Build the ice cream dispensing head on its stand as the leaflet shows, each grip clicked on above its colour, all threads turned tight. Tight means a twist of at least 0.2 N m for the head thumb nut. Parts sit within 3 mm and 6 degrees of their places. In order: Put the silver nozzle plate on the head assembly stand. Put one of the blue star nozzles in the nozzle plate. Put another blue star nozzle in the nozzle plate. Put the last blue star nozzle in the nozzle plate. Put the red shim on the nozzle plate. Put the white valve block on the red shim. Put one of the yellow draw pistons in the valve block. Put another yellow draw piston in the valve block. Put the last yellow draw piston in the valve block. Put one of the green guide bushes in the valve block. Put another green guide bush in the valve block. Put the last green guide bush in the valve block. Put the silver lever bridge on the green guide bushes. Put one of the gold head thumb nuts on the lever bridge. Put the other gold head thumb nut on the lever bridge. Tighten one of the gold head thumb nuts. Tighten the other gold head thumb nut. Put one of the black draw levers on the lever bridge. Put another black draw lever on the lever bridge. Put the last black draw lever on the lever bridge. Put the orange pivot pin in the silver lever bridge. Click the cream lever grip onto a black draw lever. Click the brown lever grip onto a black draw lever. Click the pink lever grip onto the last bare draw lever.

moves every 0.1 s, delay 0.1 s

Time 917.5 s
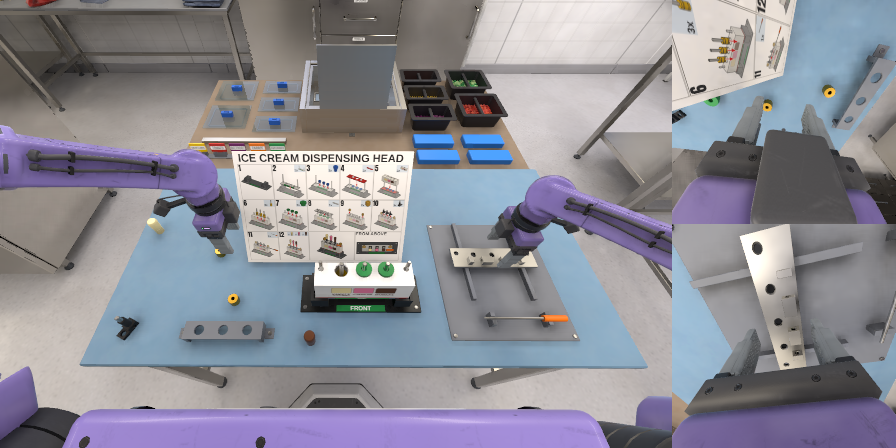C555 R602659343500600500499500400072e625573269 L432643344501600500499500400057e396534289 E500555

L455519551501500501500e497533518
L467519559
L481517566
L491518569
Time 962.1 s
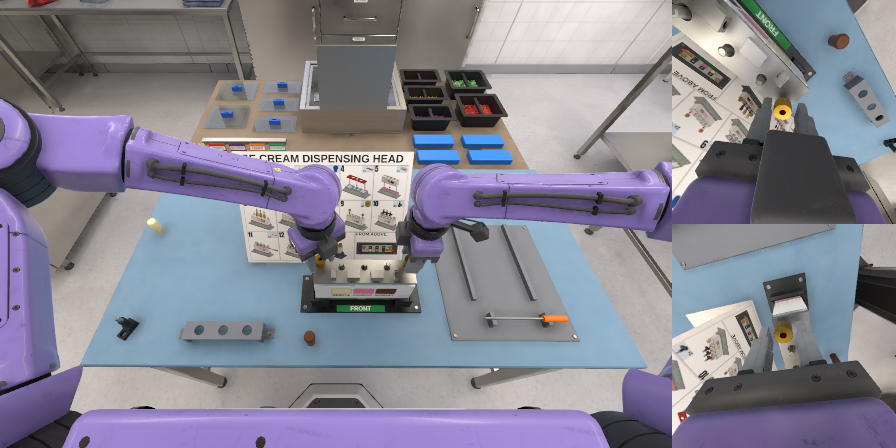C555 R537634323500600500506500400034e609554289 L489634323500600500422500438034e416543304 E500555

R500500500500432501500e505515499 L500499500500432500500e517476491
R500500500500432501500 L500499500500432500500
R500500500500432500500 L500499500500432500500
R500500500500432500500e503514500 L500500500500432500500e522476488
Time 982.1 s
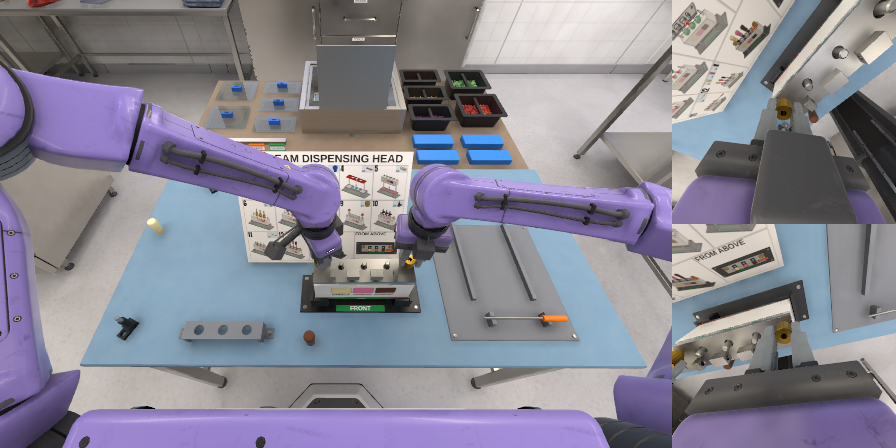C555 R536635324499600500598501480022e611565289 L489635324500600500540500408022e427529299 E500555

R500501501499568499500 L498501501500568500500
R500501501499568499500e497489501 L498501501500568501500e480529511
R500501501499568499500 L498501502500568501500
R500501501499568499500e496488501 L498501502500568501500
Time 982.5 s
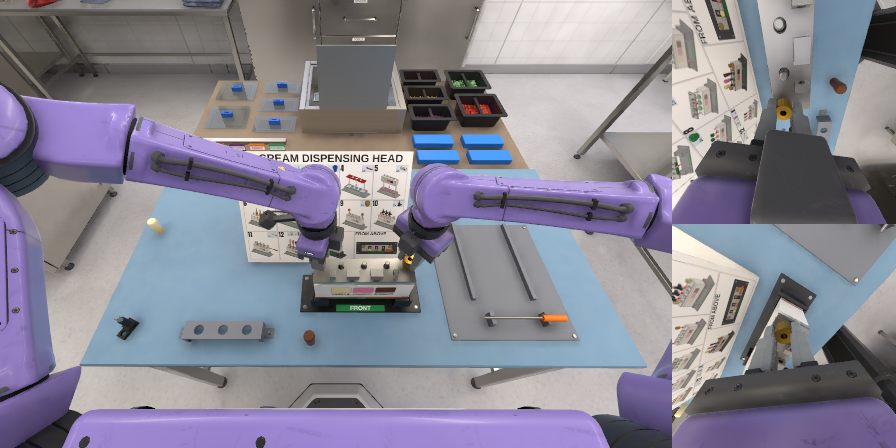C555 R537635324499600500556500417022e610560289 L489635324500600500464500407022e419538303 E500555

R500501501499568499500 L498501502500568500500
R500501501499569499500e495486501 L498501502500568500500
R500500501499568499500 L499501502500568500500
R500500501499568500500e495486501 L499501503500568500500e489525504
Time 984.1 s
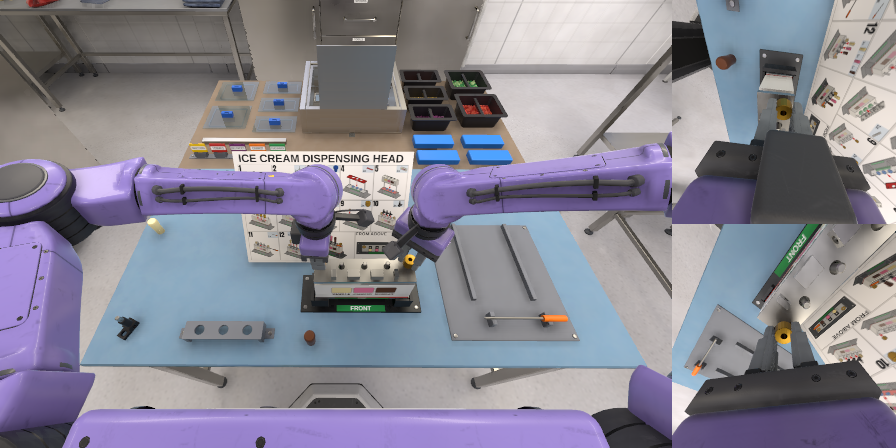C555 R537635324500600500424500565022e602540289 L488635324500600500509500600022e407567308 E500555

hold
hold
R500500502500499500512 L502501501500500500512
L502500501
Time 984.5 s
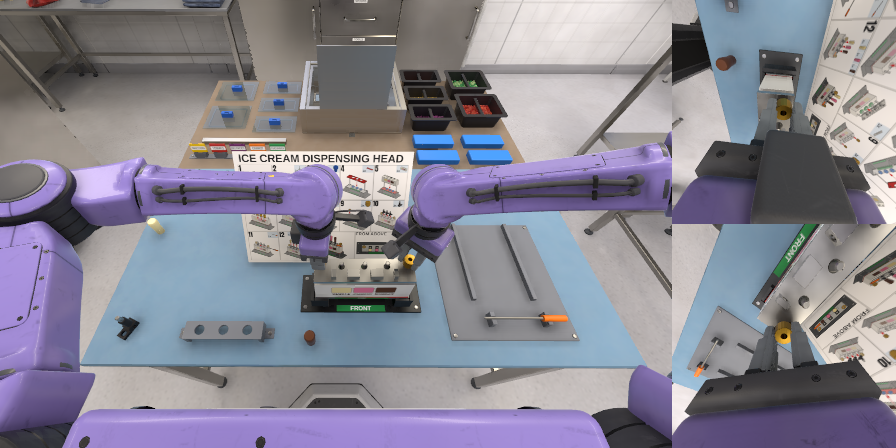C555 R537635324500600500424500566023e602540289 L488635324500600500510500600022e407567308 E500555

hold
hold
R500499499500488500500 L500499499500488500500
R500499498500468500500e507510500 L499500499500467500500
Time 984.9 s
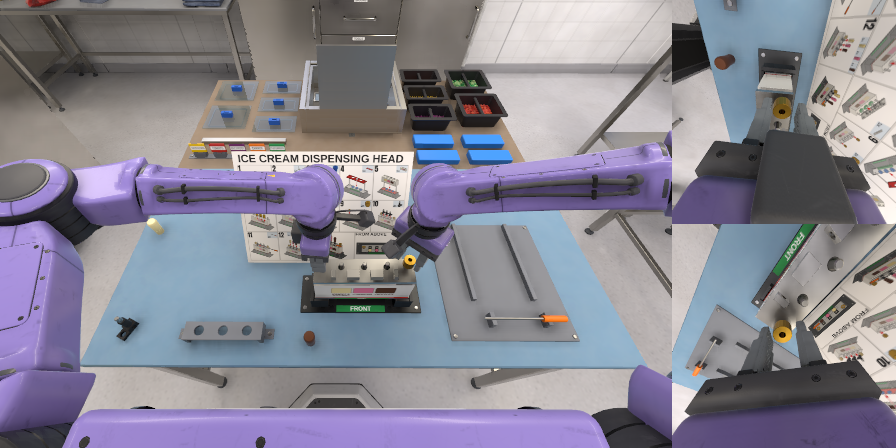C555 R537635324500600500424500565034e601540289 L489635324500600500510500600034e407567308 E500555

R500500499500448500500 L499500499500448500500
R501501500500437500500e512520501 L500500500500436500500e504482499
R500500500500433500500 L501500500500433500500
R500500500500432501500e510520501 L500500500500432500500e506481498
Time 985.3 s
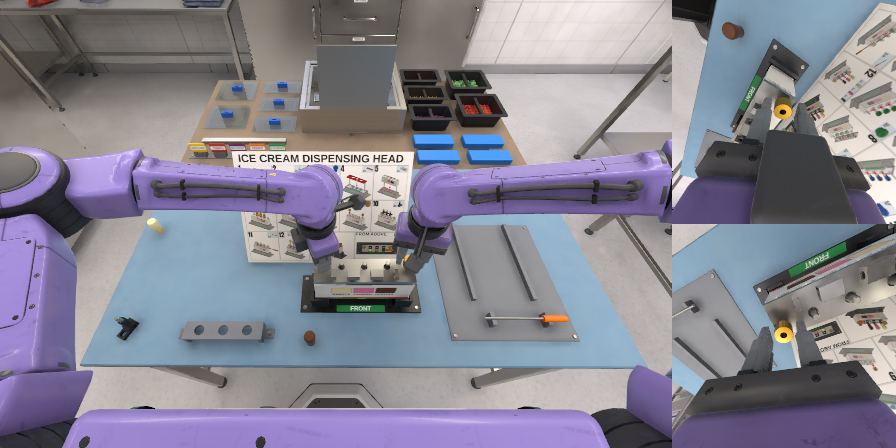C555 R537635324500600500401500514034e604544289 L489635324500600500454500589034e408562308 E500555

R499500500500432501500 L500499500500432500500
R500500500500432500500e509519500 L499499500500432500500e507479498
R500500500500432500500 L500499500500432500500
R500500500500432500500 L500500500500432500500e508479497
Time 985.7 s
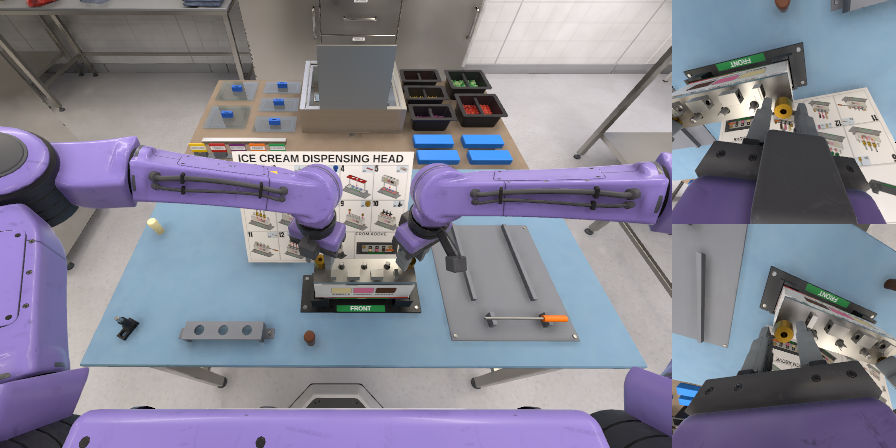C555 R537635324500600500420500440034e607550289 L489635324500600500405500531034e410555307 E500555

R500500500500432500500 L500500500500432500500
R500500500500432501500e506516499 L500500500500432500500e511478496
R500500500501432501500 L500500500500432500500
R500500500501432501500e506517499 L500499500500432500500e513477494
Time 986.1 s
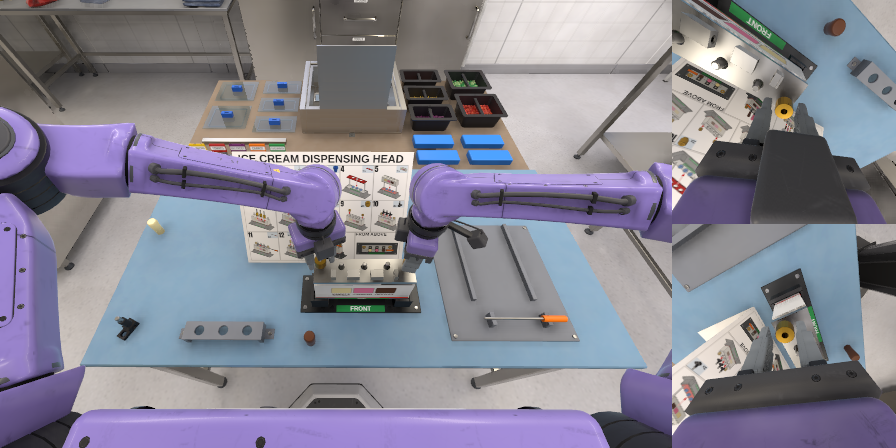C555 R537635324500600499486499401034e609555289 L489635324500600500411500454034e413548306 E500555

R500500500501432500500 L500499500500432500500
R500500499500432500500e504515500 L500499500500432500500e516476492
R500500499500432500500 L499500500500432500500
R500500500500432500500 L499500500500432500500e519476491
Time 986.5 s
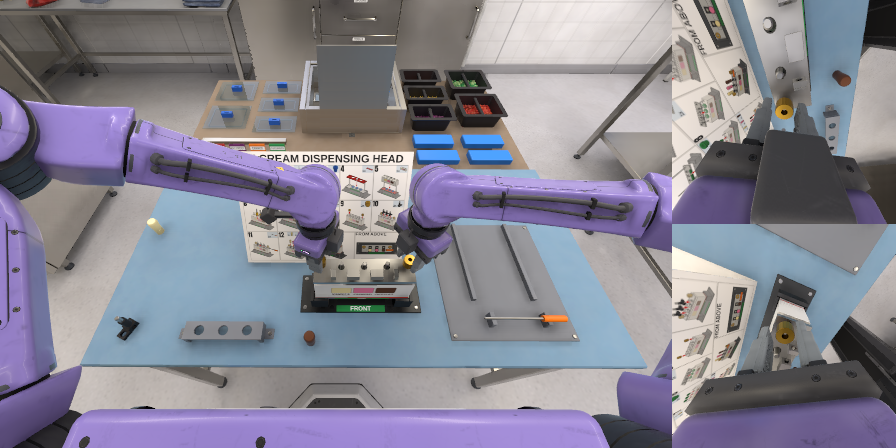C555 R537635324500600500560500420034e610560289 L489635324500600500470500405034e418539304 E500555

R500500500500432500500e504512499 L499500500500432500500
R500500500500432500500 L500500500500432500500
R500500500500432500500 L500500500500432500500
R500500500500432501500e503513499 L500499500500432500500e526477486
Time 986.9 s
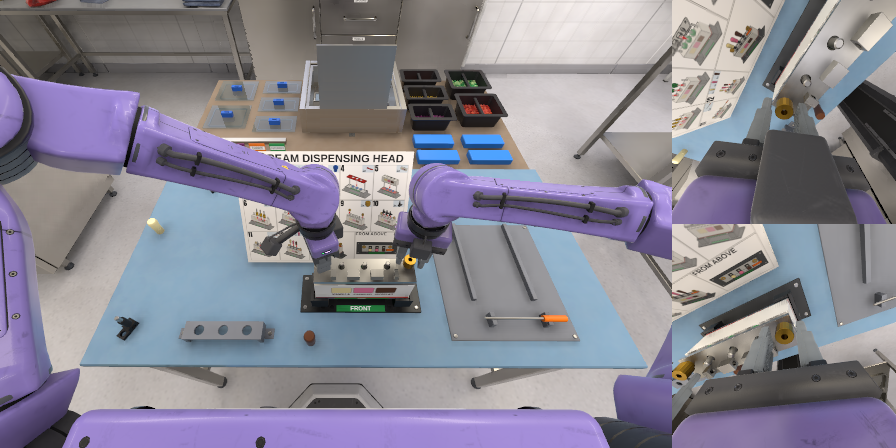C555 R537635324500600499599500486034e611564289 L489635324500600500546500411034e425531300 E500555

R500500500500432501500 L500499500500432500500
R500500500500432501500 L500499500500433500500
R500500500501432500500e502513499 L500500501500433500500
R500500500501432500500 L500500500500433499500
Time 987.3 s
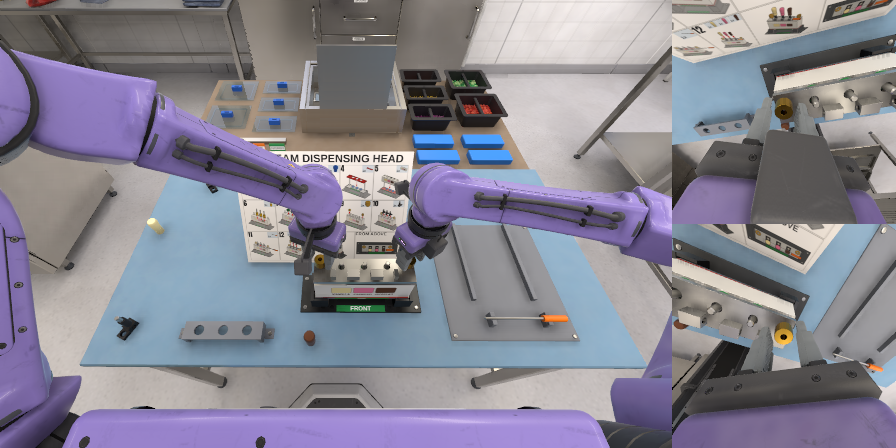C555 R537635324500600499580500560034e612568289 L489635324500600500595500470034e434523295 E500555

R500500500500432500500 L500500500500432499500e529486483
R500500500500432501500 L499500500500432500500
R500500500500443501500 L499500500500444500500
R500500500500464500500 L500500500500465500500
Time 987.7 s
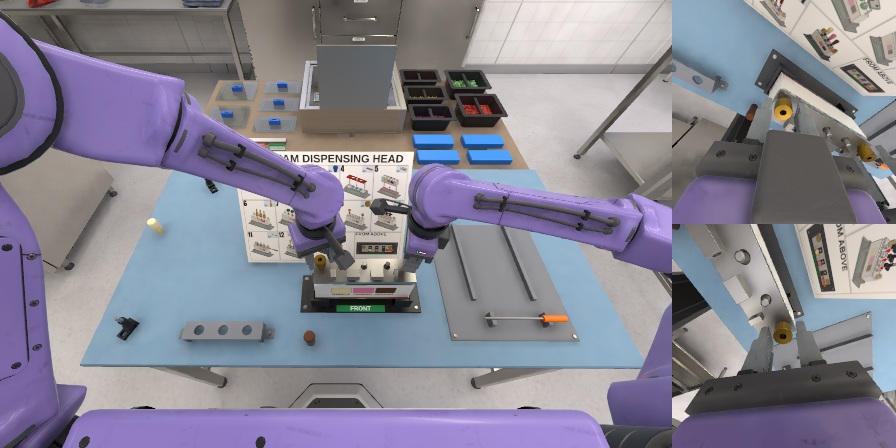C555 R537635324500600500514500599034e612572289 L489635324500600500589500546034e444518289 E500555

L500499500
L500500500500496500500
hold
hold
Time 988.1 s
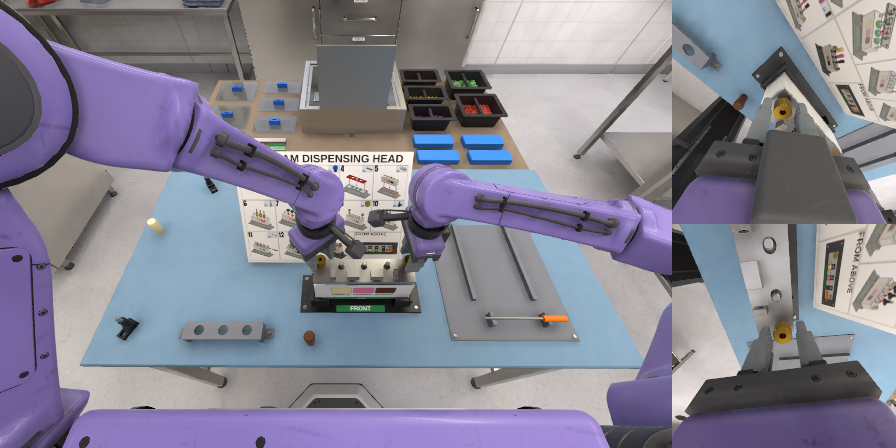C555 R537635324500600500492500600034e612573288 L489635324500600500577500564034e448517286 E500555

R500500499500500500466 L500500500500500500466
hold
hold
hold
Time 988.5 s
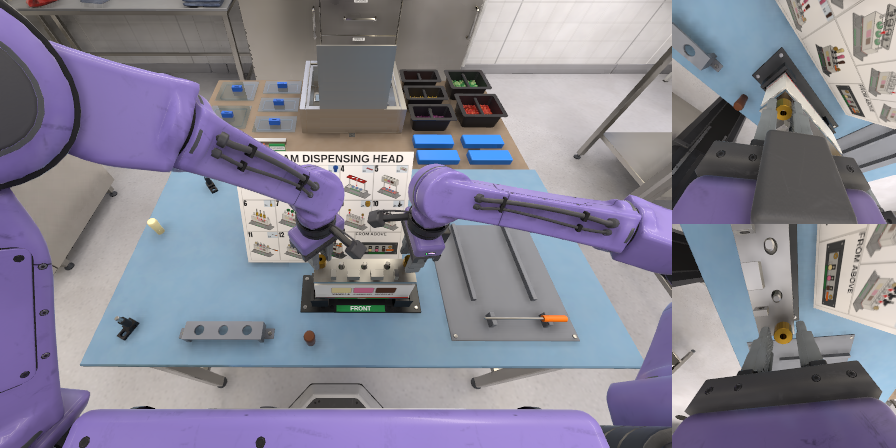C555 R537635324500600500492500600034e612573289 L489635324500600500577500564022e449517286 E500555

hold
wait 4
R501501500
R501501500500512500500e502503498 L500501500500512500500
R501501500500533500500 L500501500500533500500e483506511
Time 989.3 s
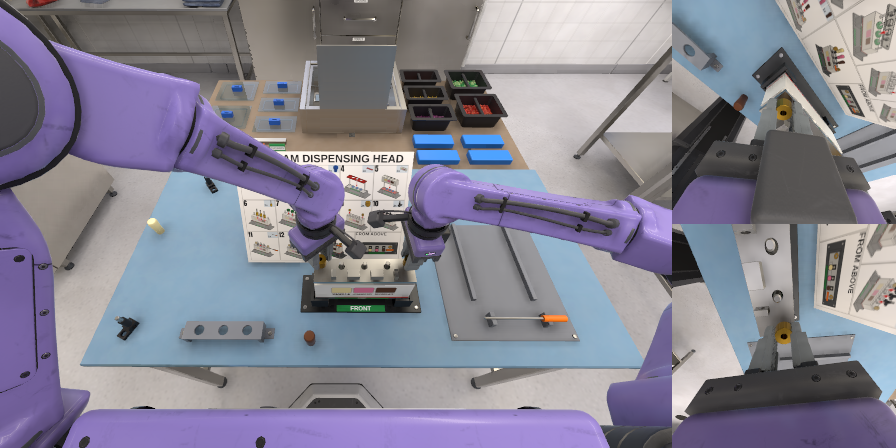C555 R537635324500600500492500600022e612573289 L489635324500600500577500564022e449517286 E500555

R501501500500553500500 L500501500500553500500
R500501500500564500500 L500501500500564500500
R500501500500568500500 L500501500500567500500e467516519
R500501500500568500500 L500501500499568500500
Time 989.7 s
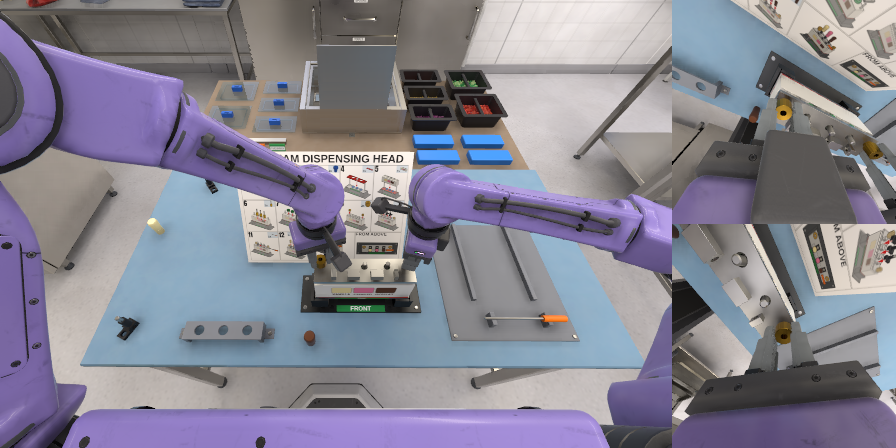C555 R537635324500600500538500592022e612571288 L489635324500600501598500521022e442519290 E500555

R500501500500568500500e498491501 L500501500499568500500
R500501500500568500500 L499501500499568500500
R500501500500568500500 L499501500499568500500e470524517
R500501500500568500500 L499501500500568500500
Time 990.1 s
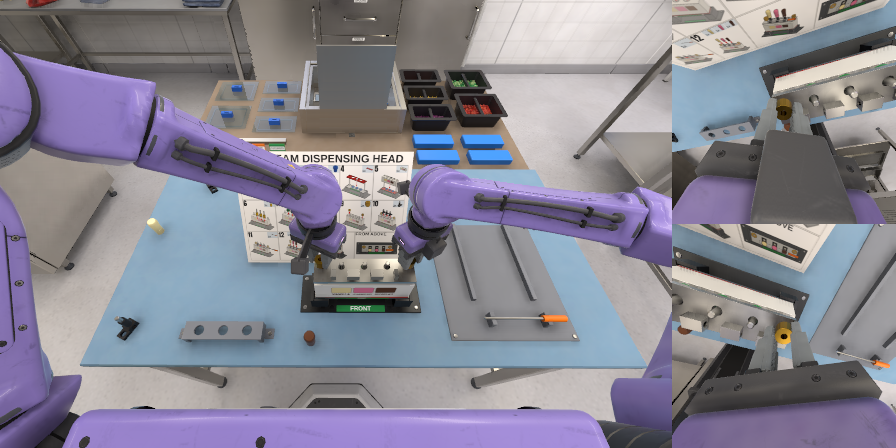C555 R537635324500600500592500538022e612567289 L489635324500600500584500446022e432525296 E500555

R500501499500568500500e498490500 L498501500500568501500e473527514
R500501499499568500500 L498501500500568501500
R500501499499568500500e498489500 L498501500500568501500
R500501499499568500500 L498501501500568501500
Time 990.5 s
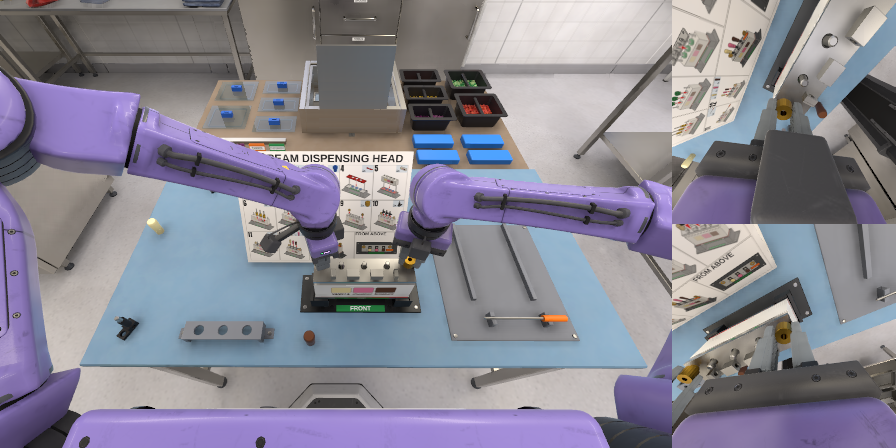C555 R537635324500600500592500462022e611563289 L489635324500600500521500402022e423533301 E500555

R499501500499568500500e497489501 L498501501500568500500e481527510
R499501500499568500500 L498501501500568500500
R499501500499568500500e496489501 L498501501500568500500e485528508
R499501500499568500500 L498501502500568501500
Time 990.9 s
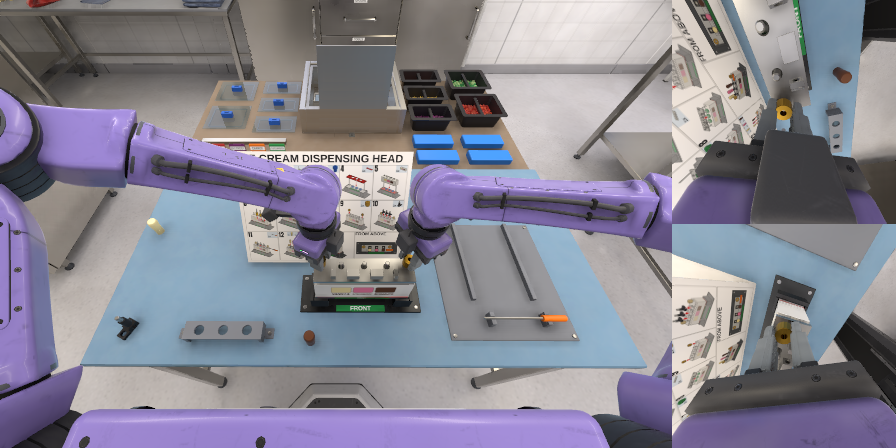C555 R537635324500600500538500408022e610559289 L489635324500600500446500416022e417542305 E500555

R499501500499569500500e495488501 L498501502500568500500e487525505
R499501500499569500500 L499501502500568500500e489525505
R499501500499569500500 L499501502500569500500
R499501500499569500500e493485501 L499501502500569500500e491525504
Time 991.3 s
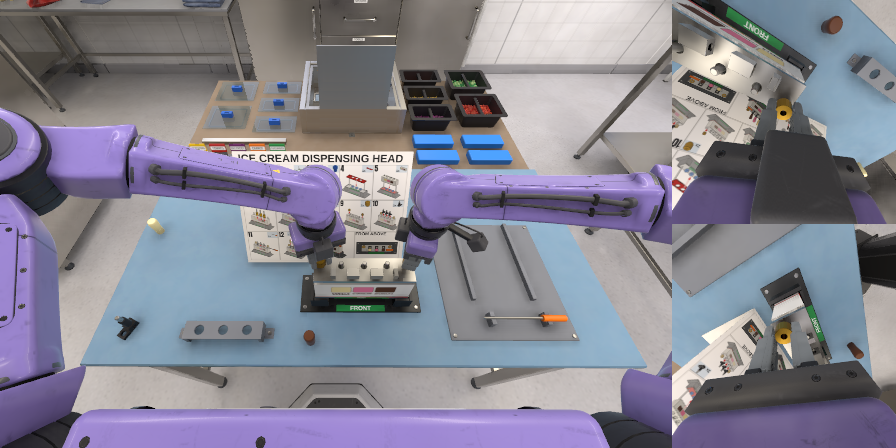C555 R537635324500600500462500407022e609555289 L489635324500600500403500477022e412550307 E500555

R499501501499569500500 L500501502500570500500
R499501501500570500500e492485501 L500501500500570500500e492525503
R499500501500558500500 L499501499500558500500
R500500501500538500500 L499501500500537500500
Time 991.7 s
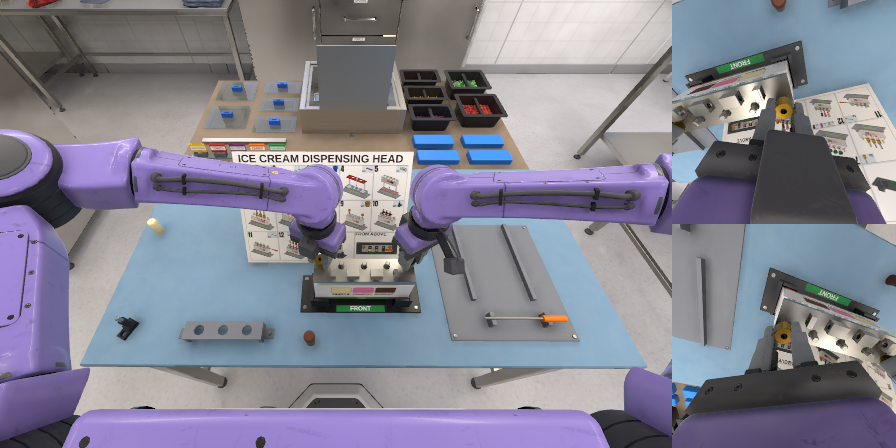C555 R537635324500600500408500460022e606549289 L489635325500600500415500553024e410557308 E500555

hold
hold
hold
hold
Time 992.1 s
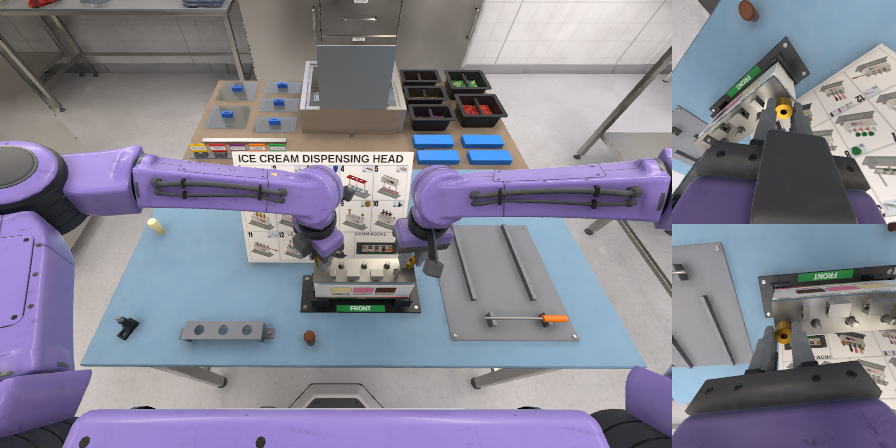C555 R537636324500600500400500490023e606547289 L489635324500600500435500576023e409560308 E500555

R500500501500520500500 L499501500500520500500
R500500501500535500500e495491500 L499501500500535500500e497512500
R500500501500535499500 L499501500500535500500
hold
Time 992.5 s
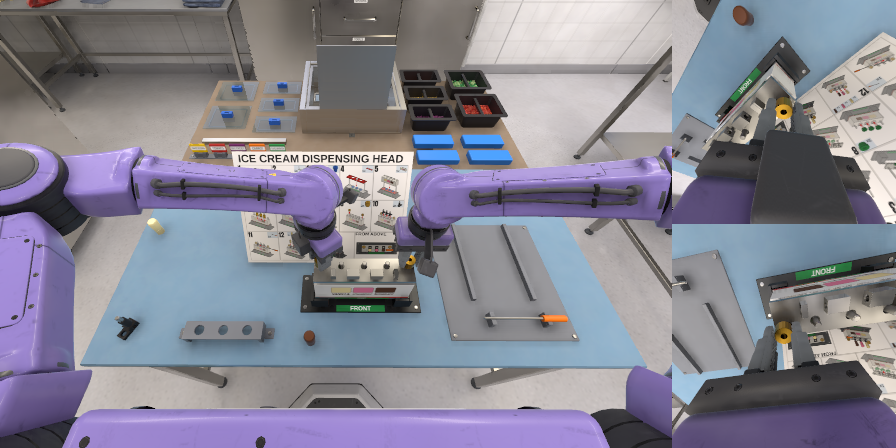C555 R537636324499600500400499506024e605546289 L489635324500600500448500585024e408561308 E500555

R500500500500509500500
hold
hold
hold
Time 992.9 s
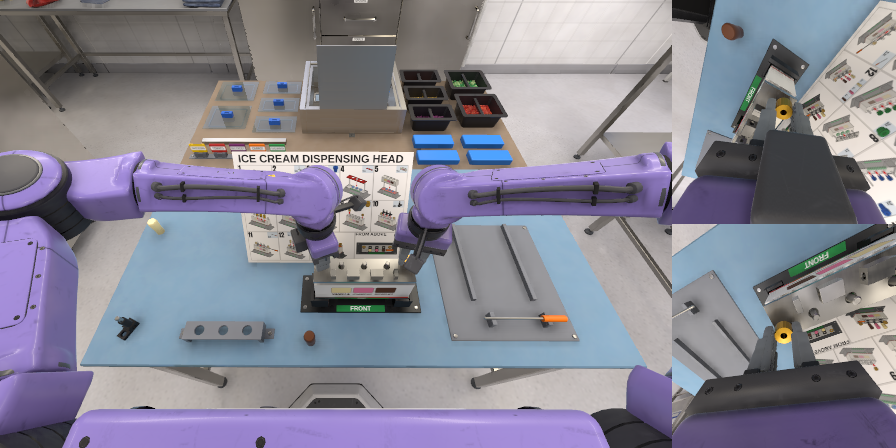C555 R537636324500600500403500524024e604545289 L489635324500600500465500593024e408563308 E500555

hold
R500500500500500500512 L500500501500500500512
hold
hold
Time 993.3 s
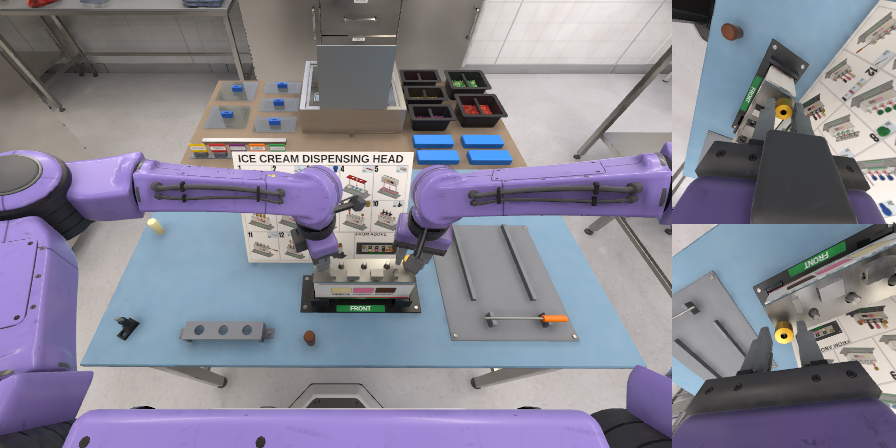C555 R537636324500600500403500524036e604545289 L489635324500600500465500594036e408563308 E500555

hold
L500500499
hold
hold
L500500500
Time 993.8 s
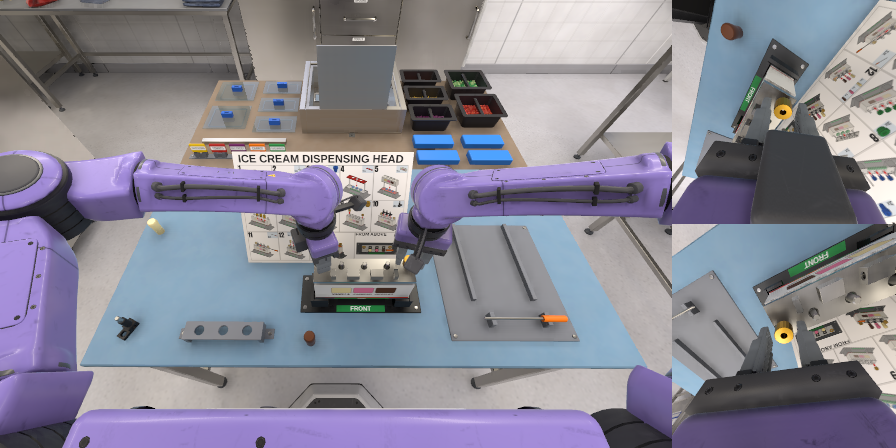C555 R537636324500600500403500524036e604545289 L489635324500600500465500594036e408563308 E500555

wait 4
R499500499
hold
hold
hold
R500488499 L500488500
R502475500e505492490 L497475499500499500503
